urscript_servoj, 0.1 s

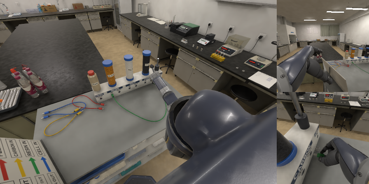R joints 59 50 -47 43 4 -53 104, 540 -663 47, 55 -4 -83, -30 -94 -15, 3, tips 14 34 125, 17 59 126, 6 45 63, -10 43 56, -22 42 50. L joints 100 55 -17 91 120 -108 1, 261 441 452, 36 -71 -61, -86 0 -50, 96, tips 15 12 123, 21 -106 124, 4 -106 125, -13 -107 122, -28 -104 102. Torso joints 750. Base. Head -42 46. Camera 92 -54 692, 51 -47 -72, -68 -74 0
servoj([1.0359, 0.8683, -0.8212, 0.7582, 0.0711, -0.9292, 1.8106]) # right
rq_move(247) # right
set_thumb([0.014, 0.034, 0.125]) # right
set_index([0.017, 0.059, 0.126]) # right
set_middle([0.006, 0.045, 0.063]) # right
set_ring([-0.010, 0.043, 0.056]) # right
set_little([-0.022, 0.042, 0.050]) # right
servoj([1.7530, 0.9625, -0.2991, 1.5868, 2.0937, -1.8918, 0.0096]) # left
rq_move(0) # left
set_thumb([0.015, 0.012, 0.123]) # left
set_index([0.021, -0.106, 0.124]) # left
set_middle([0.004, -0.106, 0.125]) # left
set_ring([-0.013, -0.107, 0.122]) # left
set_little([-0.028, -0.104, 0.102]) # left
set_torso([0.750])
set_base([0.000, 0.000, 0.0000])
set_head([-0.7410, 0.8025])

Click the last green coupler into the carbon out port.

servoj([1.0158, 0.8831, -0.8199, 0.7291, 0.0626, -0.9265, 1.8261]) # right
rq_move(255) # right
set_thumb([0.017, 0.050, 0.120]) # right
set_index([0.019, 0.044, 0.121]) # right
set_head([-0.7390, 0.8025])
